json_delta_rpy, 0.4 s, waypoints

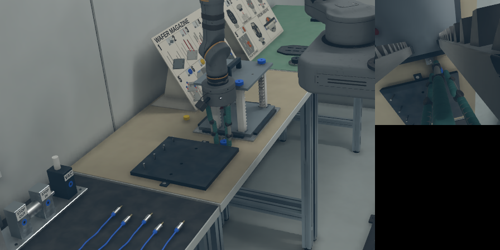R 434 44 10, 0 -4 -100, -87 -49 2, 34. Base. Camera -256 1419 841, 46 -77 -45, -88 -46 -10

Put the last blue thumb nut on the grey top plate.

{"arm": {"position": {"x": 0.5, "y": 0.9, "z": -4.0}, "rotation": {"roll": 0.1, "pitch": -0.1, "yaw": 0.0}}}
